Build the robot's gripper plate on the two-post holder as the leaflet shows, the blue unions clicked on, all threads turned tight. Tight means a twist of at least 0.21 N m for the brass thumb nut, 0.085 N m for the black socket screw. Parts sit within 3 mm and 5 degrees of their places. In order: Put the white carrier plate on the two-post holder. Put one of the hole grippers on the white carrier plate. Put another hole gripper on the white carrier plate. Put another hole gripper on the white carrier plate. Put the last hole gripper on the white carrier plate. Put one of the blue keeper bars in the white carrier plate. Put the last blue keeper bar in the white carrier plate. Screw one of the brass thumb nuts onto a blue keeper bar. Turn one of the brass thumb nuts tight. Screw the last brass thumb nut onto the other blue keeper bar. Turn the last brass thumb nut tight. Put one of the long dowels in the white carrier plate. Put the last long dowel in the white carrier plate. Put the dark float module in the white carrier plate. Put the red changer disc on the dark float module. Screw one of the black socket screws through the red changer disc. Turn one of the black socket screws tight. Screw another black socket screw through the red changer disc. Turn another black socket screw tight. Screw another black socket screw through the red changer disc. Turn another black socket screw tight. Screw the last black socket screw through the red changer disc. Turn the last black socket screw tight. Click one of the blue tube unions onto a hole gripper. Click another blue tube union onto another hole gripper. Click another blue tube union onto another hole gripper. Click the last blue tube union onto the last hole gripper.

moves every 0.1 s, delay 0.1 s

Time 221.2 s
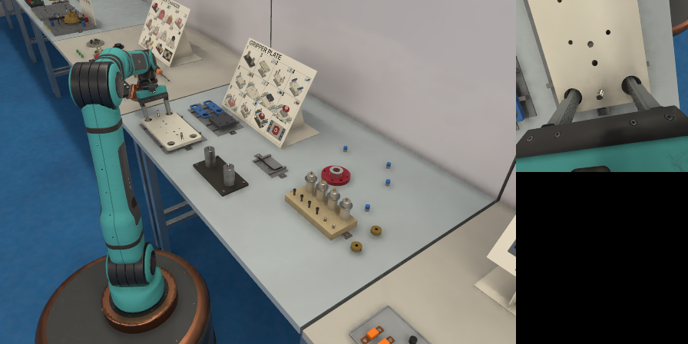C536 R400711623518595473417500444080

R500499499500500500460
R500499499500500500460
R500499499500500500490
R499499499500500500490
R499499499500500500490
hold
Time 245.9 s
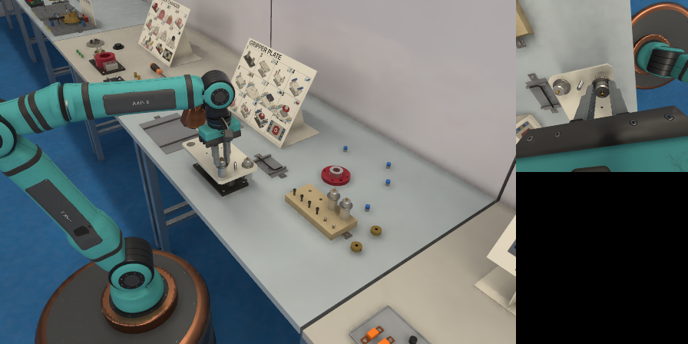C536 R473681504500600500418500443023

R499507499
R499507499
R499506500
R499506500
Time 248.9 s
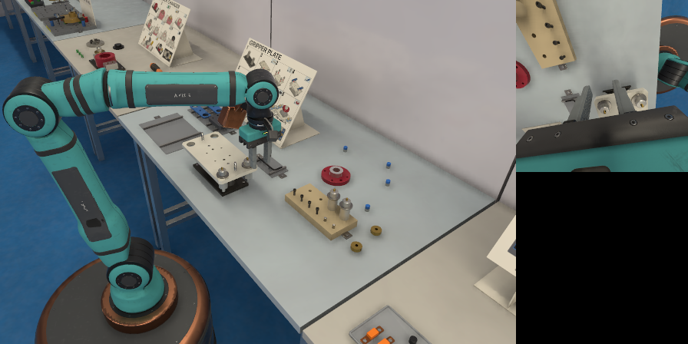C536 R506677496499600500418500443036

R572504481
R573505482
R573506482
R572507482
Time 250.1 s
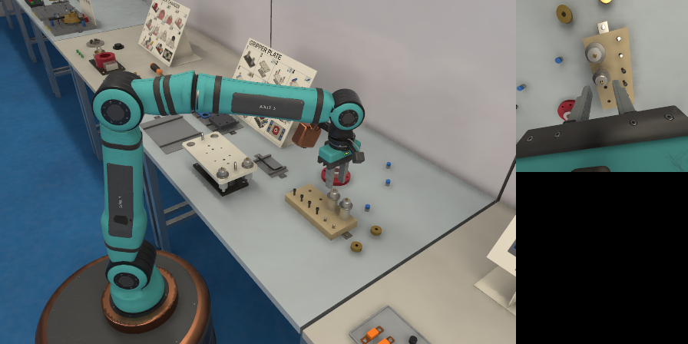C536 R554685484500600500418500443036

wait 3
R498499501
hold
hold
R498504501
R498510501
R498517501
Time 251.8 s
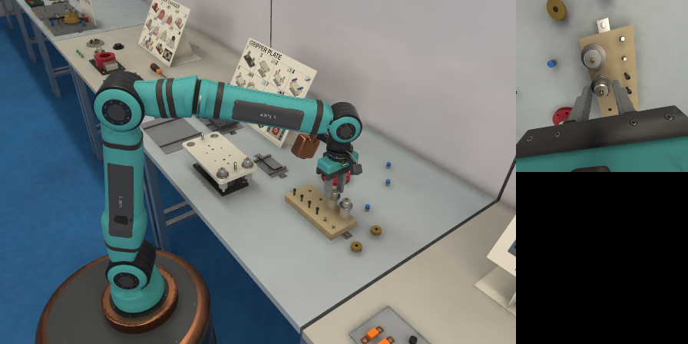C536 R553694484500600500418500443035

hold
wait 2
R499499500500500499497
hold
hold
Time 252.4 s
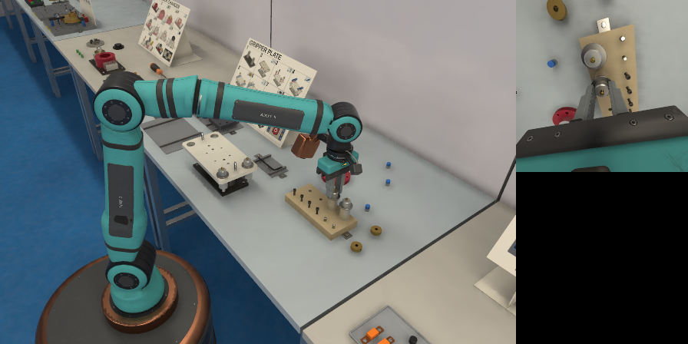C536 R553694484500600500418500443024

R499499500500500500500
hold
hold
R499488501500500500490
R498476501500500500490
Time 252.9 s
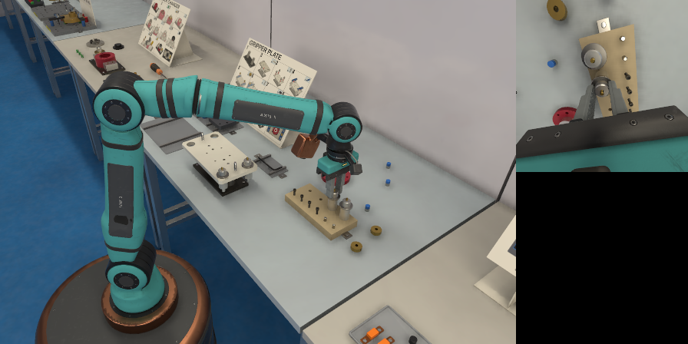C536 R553694484500600500418500443024

R498458501500500500490
R497445502
R489442508
R479447516
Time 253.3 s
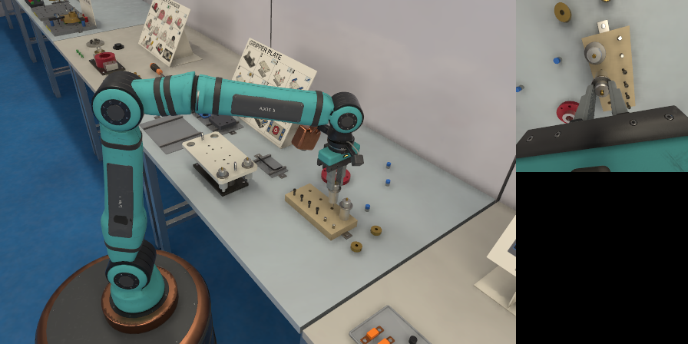C536 R553682484500600500418500443023

R464460529
R452472539
R443483547
R439490550
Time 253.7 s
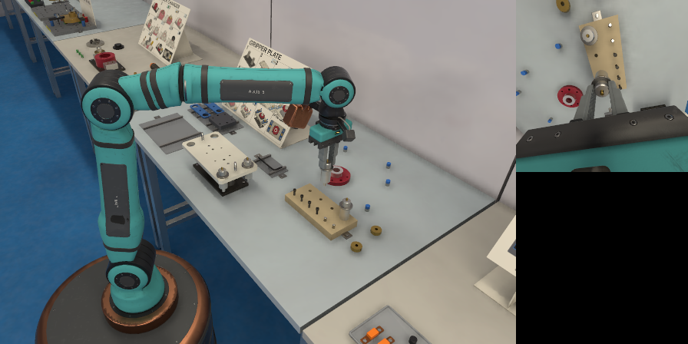C536 R543670492500600500418500443023

R437494551
R437496551
R436497551
R436497551
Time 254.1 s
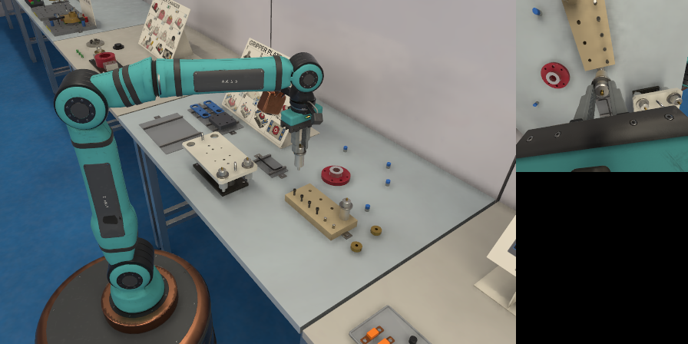C536 R525669508500600499418500443023

R436497551
R437497551
R437497551
R437496551
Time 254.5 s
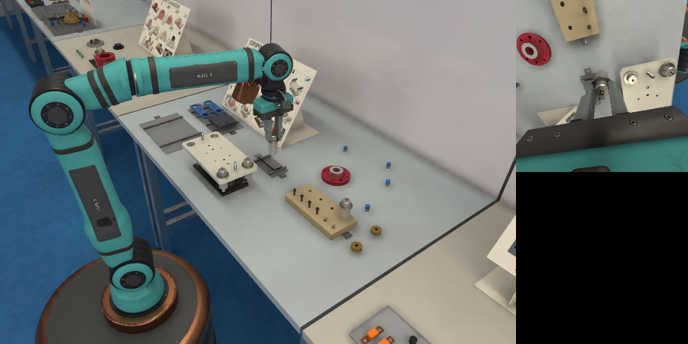C536 R506668524500600499417500443023

R436497551
R436496551
R436497551
R437497551
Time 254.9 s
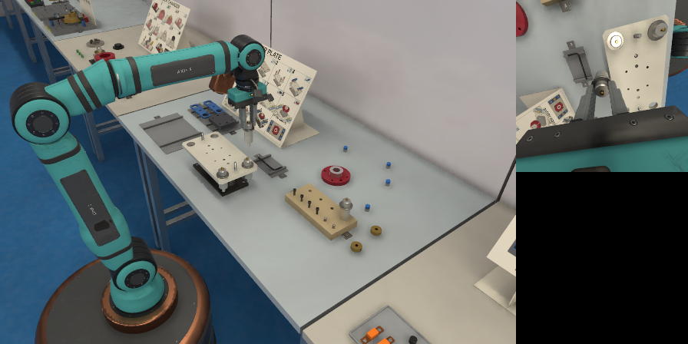C536 R487667539500600499417500444023

R438499551
R440503548
R450510540
R463517530
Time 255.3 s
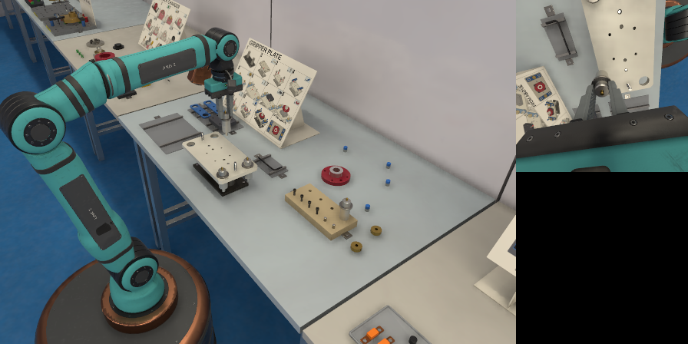C536 R469668555500600499418500443023

R477523518
R488525509
R495519503
hold
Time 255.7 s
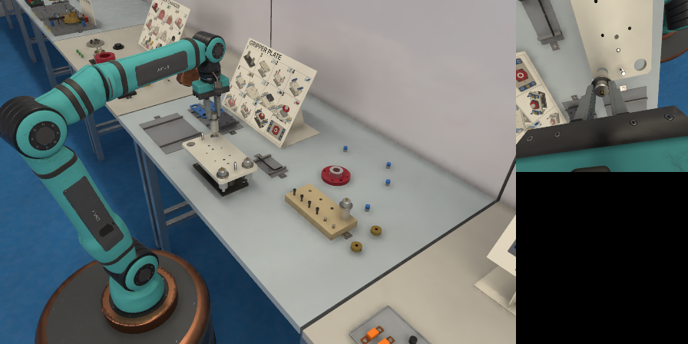C536 R462675561500600500418500443023

hold
R499500500
hold
hold
hold
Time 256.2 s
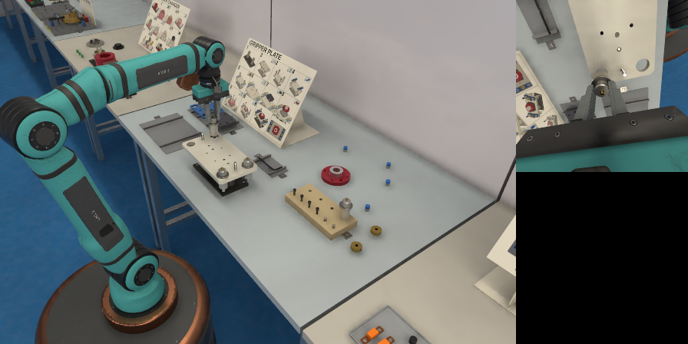C536 R462677561500600500418500443023

hold
R500499498
hold
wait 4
R499500499
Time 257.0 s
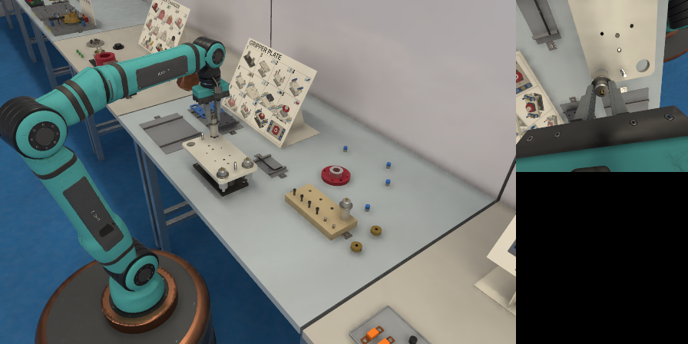C536 R462677560500600500418500443023

R499502499
R499504499
R499505499
R499506499
R499506499
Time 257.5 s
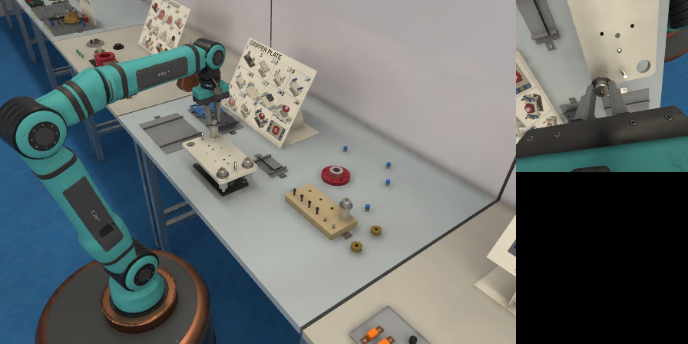C536 R462678560500600500418500443023

R499506500
R499506500
R499507500
R499507499
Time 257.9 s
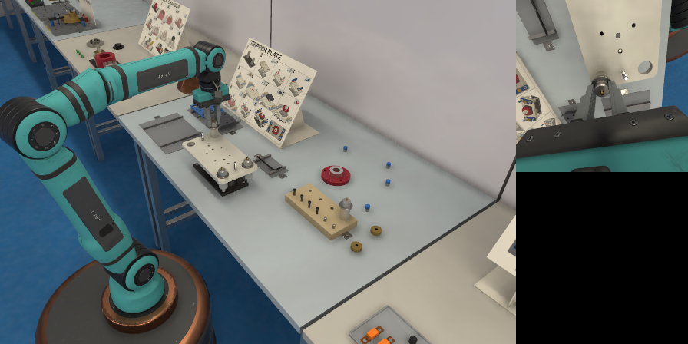C536 R462681560500600500418500443023

R499507499
R499507499
R499507499
R499507500
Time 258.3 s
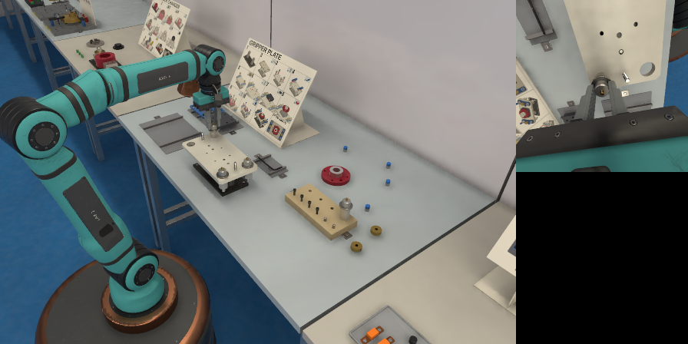C536 R462683560500600500418500443023

R499506500
R499506500
R499506499
R499507499
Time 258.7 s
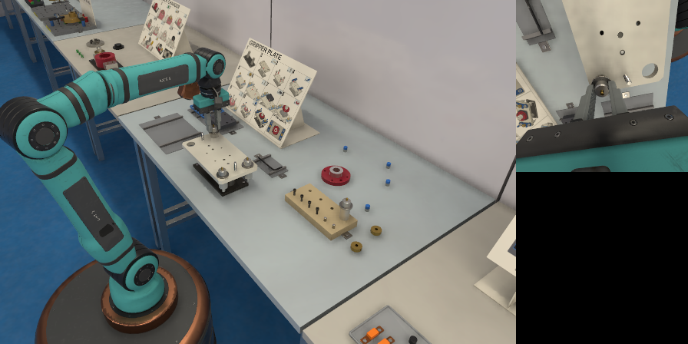C536 R462686560500600500418500443023

R499507499
R499507499
R499507500
hold
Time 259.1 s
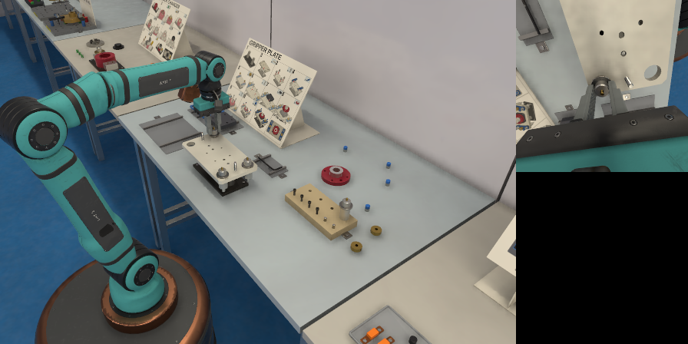C536 R462688560500600500418500443023

R499503500500500500513
hold
hold
hold
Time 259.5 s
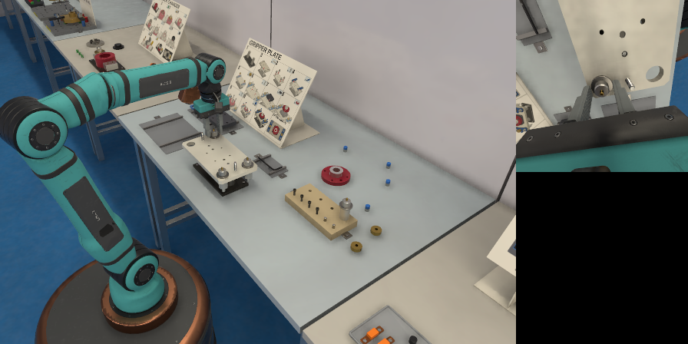C536 R462690561500600500418500443036

hold
hold
R500489499
R500480498
R504471495
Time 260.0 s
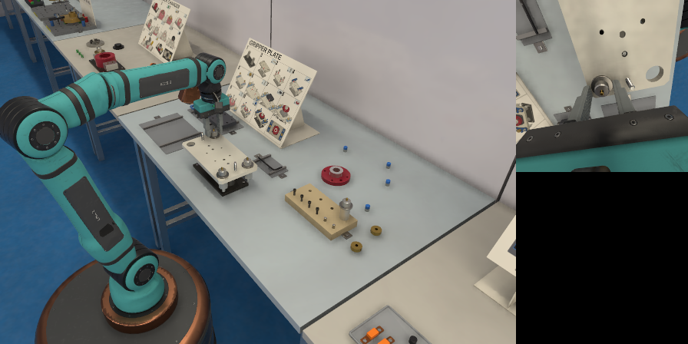C536 R462688560500600500418500443036

R511469489
R524472478
R537477467
R547484458
